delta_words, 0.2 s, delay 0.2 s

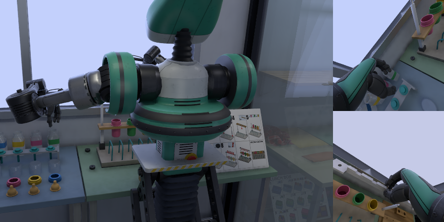R -103 380 1564, -4 99 13, -27 -14 95, 3, tips 15 38 124, 24 55 125, 6 56 125, -10 43 56, -22 41 51. L -491 537 1402, 1 100 -1, -11 0 -99, 44, tips 15 -17 124, 24 -76 125, 6 -76 125, -10 -40 67, -21 -39 60. Base. Camera 724, 2 31 95, 100 -6 0

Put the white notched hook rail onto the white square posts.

R left 39 down 18 near 14 tipaway 0 close 3t504520492i497488495m499493496r500500500l501500500 L up 1 near 1 tipaway 0 open 1t500501500i500500500m500500500r500500499l500500499 B500500500
